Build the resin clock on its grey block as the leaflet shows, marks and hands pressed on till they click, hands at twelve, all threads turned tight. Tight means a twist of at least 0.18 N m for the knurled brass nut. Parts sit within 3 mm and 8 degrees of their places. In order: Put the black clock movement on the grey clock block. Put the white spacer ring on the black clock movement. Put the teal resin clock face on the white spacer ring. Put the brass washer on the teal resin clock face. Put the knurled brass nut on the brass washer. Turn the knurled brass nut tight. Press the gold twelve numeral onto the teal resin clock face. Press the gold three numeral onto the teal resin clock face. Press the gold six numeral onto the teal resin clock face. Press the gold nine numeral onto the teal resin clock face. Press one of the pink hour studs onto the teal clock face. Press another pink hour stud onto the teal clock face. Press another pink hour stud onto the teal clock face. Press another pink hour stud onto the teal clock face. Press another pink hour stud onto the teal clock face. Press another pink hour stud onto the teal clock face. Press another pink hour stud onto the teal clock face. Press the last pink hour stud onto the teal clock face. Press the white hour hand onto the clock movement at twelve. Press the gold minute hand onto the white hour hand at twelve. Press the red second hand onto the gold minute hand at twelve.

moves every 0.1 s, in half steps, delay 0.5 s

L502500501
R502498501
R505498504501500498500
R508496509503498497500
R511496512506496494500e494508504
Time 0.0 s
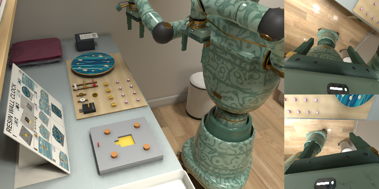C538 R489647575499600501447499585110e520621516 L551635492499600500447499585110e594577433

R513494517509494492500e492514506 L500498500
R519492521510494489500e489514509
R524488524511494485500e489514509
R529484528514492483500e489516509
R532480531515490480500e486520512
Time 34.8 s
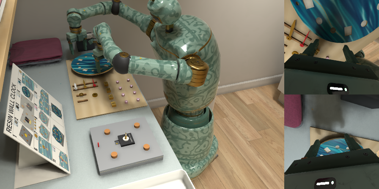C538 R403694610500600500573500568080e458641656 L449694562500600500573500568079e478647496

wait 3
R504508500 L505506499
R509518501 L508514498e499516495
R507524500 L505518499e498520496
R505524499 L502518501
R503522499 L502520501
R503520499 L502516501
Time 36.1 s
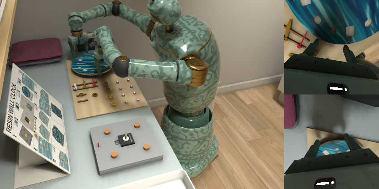C538 R404701610500600500573500568080e459644657 L449699561500600500573500568079e477651494

hold
R504498498 L501500503
R507498495 L497500505
R508498493 L493498508
R509498492 L492498509
R511498488 L492498509
L492498509
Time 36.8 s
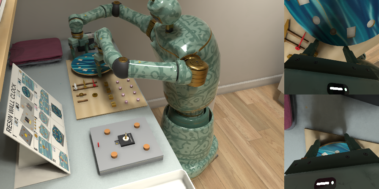C538 R404702610500600500573500568080e459644657 L449700561500600500573500568079e477652494

hold
hold
R513478485 L494478510
R513458485 L493458508
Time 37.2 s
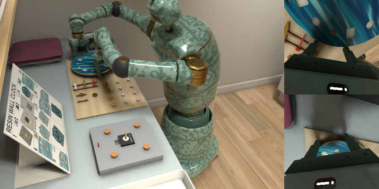C538 R405702610499600501573500568080e459644657 L448700562501600499574500568079e477652496

R518446480 L497444505
R521446475 L499444497
R527454465496504495500 L498450480502504504500
R536464454496508495500 L499460465503508502500
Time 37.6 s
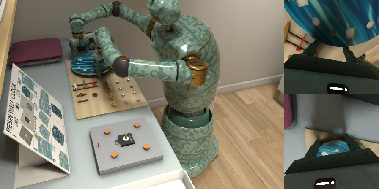C538 R405702610498600502573500568080e459644657 L448700562502600499574500568079e477651497

R546476443497512494500 L504474449505510503500
R550486432496512495500 L507486439505512503500
R552492426496512495500 L508492433503512502500
R552494426496512495500 L510494434503512502500e510516430
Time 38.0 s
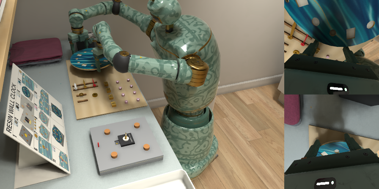C538 R405692608498600502574500567080e459639656 L449690560501600498574500567079e478644494

R555496428495514497500 L511494437503512502500
R555496428495514497500 L509494436504512500500
R551494428495512497500 L508494438504512500500
R552496426495512497500 L508494438504512500500
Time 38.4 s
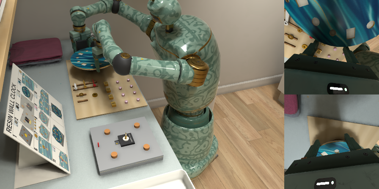C538 R411688600499600502579500561080e458638654 L450686549501600498579500561080e479643484

R553496424495512497500 L511494437504512500500
R552496426495512497500 L511496440506512501500e527520444
R552496426495512497500 L510496441506512501500e528524447
R552496426494512499500 L512496442504510500500e531518451
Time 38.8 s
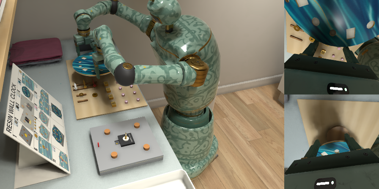C538 R419688587499600503586500552081e454637649 L453686532501600498586501552080e483645468

R550496425494512499500 L512496442504510500500
R549494422494512499500 L509494440504512500500
R548498424494512499500 L509494440505512499500
R548496424494510499500 L511496444505510499500
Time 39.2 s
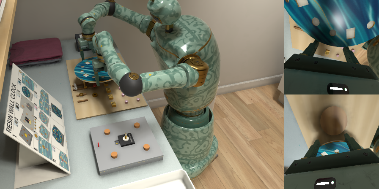C538 R428688574500600503591499542081e450637640 L455686515500600498591501542080e489648454

R548494424496510500500 L513496445504510500500e541500461
R546494423496510500500 L513494445504510500500e541500464
R549496422494512499500 L511494444504510500500e538504469
R548496424493512500500 L508496445504512500500e540498470
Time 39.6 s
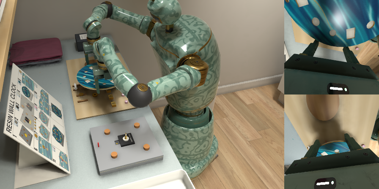C538 R438688558500600502595499530081e445637627 L458686497500600498595501530080e499651439

R545494422495510501500 L510496446505510499500
R545494422496510500500 L513496445505510499500
R545496422493510500500 L513496445504510500500e541502477
R546498423493512500500 L512496447504510500500e539496481
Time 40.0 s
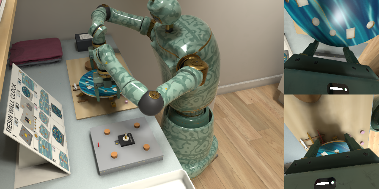C538 R445688546501600503598499522081e444636616 L460686483500600498598500522080e507652432

R546496423495512501500 L511494449504510500500e535502483
R542496423495510501500 L511496449504510500500
R543494421496510500500 L511496449504510498500
R545494422496512500500 L511496449504510498500e529496489
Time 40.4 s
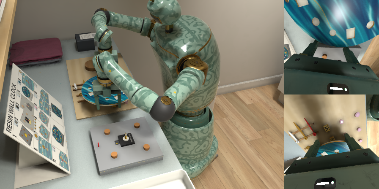C538 R456688530501600503600499509081e444637598 L462686466500600499600500509080e519653424

R545496422495512501500 L513496450504510500500e529496489
R541496424495510501500 L511496453504510500500
R532496436495508501500 L506496465504508500500
R521496452495504501500 L506496478504504500500
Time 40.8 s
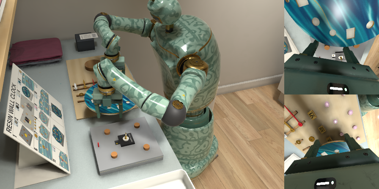C538 R464688516501600502600499499081e448637582 L464686451500600498600500499080e527654421

R512494470 L506496497
hold
R502496489495498501500 L498496515503498499500
L498496515
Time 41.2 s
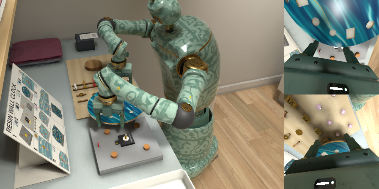C538 R472688503501600503599499490081e453638571 L466686439500600498599500490080e532654419

hold
hold
B500501500
B500502500
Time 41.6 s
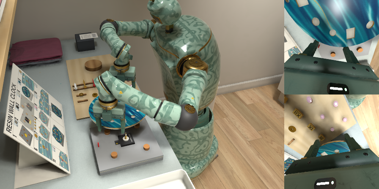C538 R475688498501600503599499487081e456638566 L467686434500600498599500487080e534655418

B500504500
B500505500
B500506500
B500508500
R502496489 B500509500
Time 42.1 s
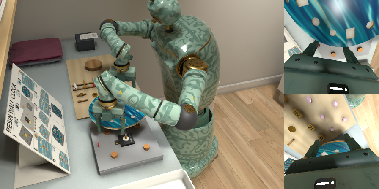C538 R475688497501600502599499486081e456638565 L467686434500600498599500486080e534655418

B501509500
B501510500
B500510500
B500510500
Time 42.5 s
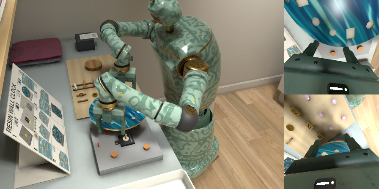C538 R476688495501600502599499486081e457638563 L468686431500600498599500486080e535655415

B500510500
B500510500
B500509500
B500507500
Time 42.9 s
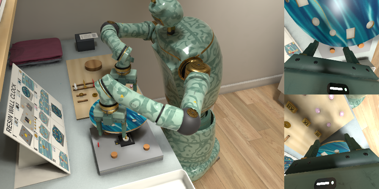C538 R477688491501600502599499486081e458638560 L469686428500600498599500486080e536655412

B501506500
B501504500
B500503499
hold
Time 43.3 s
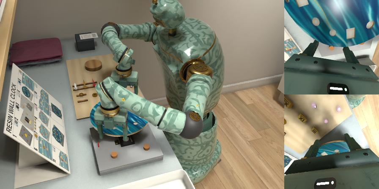C538 R478688487501600502599499486081e459638555 L470686424500600498599500486080e537655408

hold
B500502501
B500504500
B500505500
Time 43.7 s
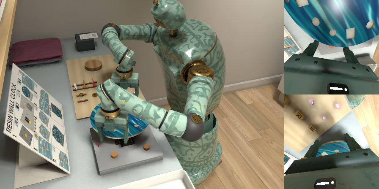C538 R479688484501600502599499486081e460638553 L471686421500600498599500486080e537655405

B500506500
B500507500
B500508500
B500509500
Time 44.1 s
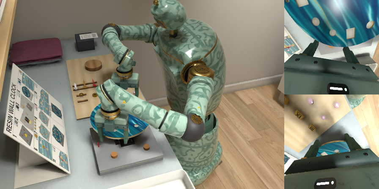C538 R479688484501600502599499486081e460638552 L471686420500600498599500486080e538655404

B501510500
B501510500
B500510500
B500510500
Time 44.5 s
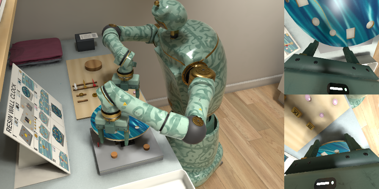C538 R480688481501600502599499486081e461638549 L472686418500600498599500486080e539655401

B500510500
B500509500
B500507500
B500506500
